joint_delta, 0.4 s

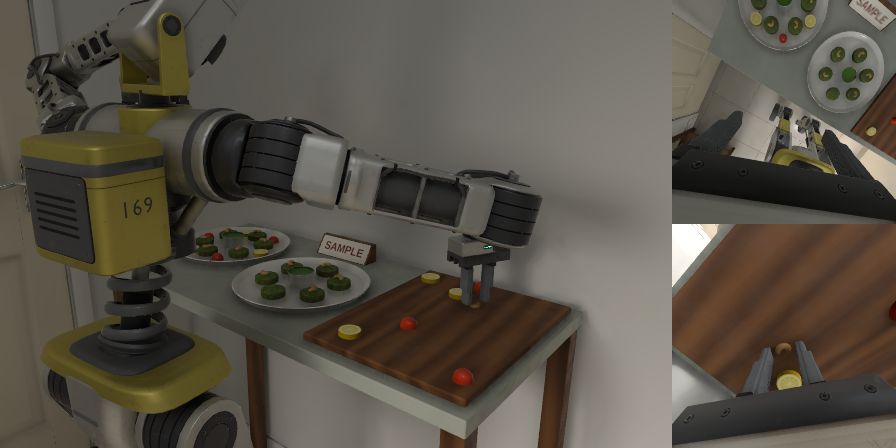R joints 67 55 -75 85 -103 85 -29, 484 -335 38, 0 0 -100, -85 53 0, 33. L joints 125 64 -70 140 -47 108 -83, 218 218 332, 14 3 -99, 20 -98 0, 110. Torso joints 453. Base. Camera -491 -678 462, 79 54 -27, 56 -83 0

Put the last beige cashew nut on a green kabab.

R490497497494495487498501
